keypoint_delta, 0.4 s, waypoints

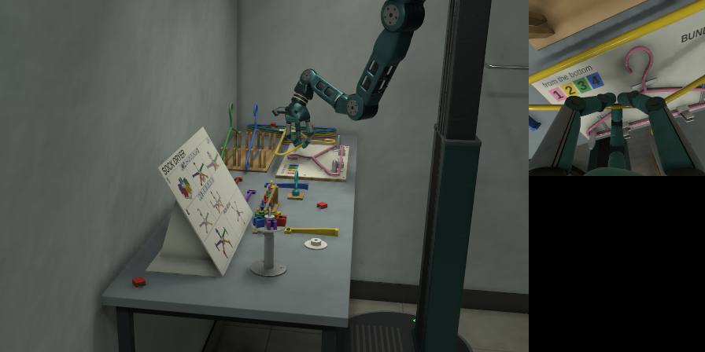R 140 601 2287, 10 99 2, 85 -10 51, 8, tips 0 -10 150, 8 5 150, -15 8 153. Base. Camera 1528, 0 30 95, 100 -1 0

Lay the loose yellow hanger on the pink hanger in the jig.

R511470487491488580471483578t500502499i495497497m511493494 B500500500
